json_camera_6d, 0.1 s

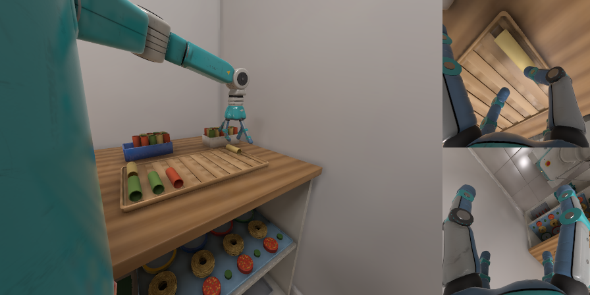R 400 -125 -32, 0 96 30, -64 -23 74, 126, tips 0 -73 123, 72 0 123, 0 72 123, -72 0 123. L 51 -40 596, -2 94 34, 80 -19 57, 33, tips 0 23 123, 96 0 109, 0 -23 123, -90 0 114. Base. Head 50 17. Camera 218, 0 -95 -30
{"right": {"position": [0.400, -0.125, -0.032], "rotation": [-0.771, 0.189, -0.609, -0.637, -0.228, 0.736], "gripper": 0.126, "thumb": [0.000, -0.073, 0.123], "index": [0.072, 0.000, 0.123], "middle": [0.000, 0.072, 0.123], "ring": [-0.072, 0.000, 0.123]}, "left": {"position": [0.051, -0.040, 0.596], "rotation": [-0.599, -0.287, 0.748, 0.801, -0.190, 0.568], "gripper": 0.033, "thumb": [0.000, 0.023, 0.123], "index": [0.096, 0.000, 0.109], "middle": [0.000, -0.023, 0.123], "ring": [-0.090, 0.000, 0.114]}, "base": [0.000, 0.000, 0.000], "head": [0.881, 0.300]}

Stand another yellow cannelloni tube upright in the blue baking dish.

{"right": {"position": [0.400, -0.125, -0.032], "rotation": [-0.771, 0.189, -0.608, -0.637, -0.228, 0.736], "gripper": 0.126, "thumb": [0.000, -0.073, 0.123], "index": [0.072, 0.000, 0.123], "middle": [0.000, 0.072, 0.123], "ring": [-0.072, 0.000, 0.123]}, "left": {"position": [0.069, -0.038, 0.597], "rotation": [-0.542, -0.310, 0.781, 0.840, -0.170, 0.515], "gripper": 0.033, "thumb": [0.000, 0.023, 0.123], "index": [0.096, 0.000, 0.109], "middle": [0.000, -0.023, 0.123], "ring": [-0.095, 0.000, 0.110]}, "base": [0.000, 0.000, 0.000], "head": [0.878, 0.299]}
